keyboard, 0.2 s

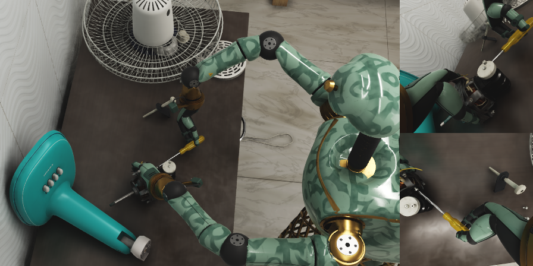R 30 1567 884, 35 62 -70, -43 77 47, 10, tips 13 26 105, 17 49 106, 4 49 105. L -88 1567 762, -12 99 12, 61 17 -78, 71, tips 4 1 104, 19 -84 106, 3 -81 105. Camera 1615, 3 86 50, 100 -3 0

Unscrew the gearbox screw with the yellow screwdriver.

R> r2 s1 i15 j11 x10 L> x15
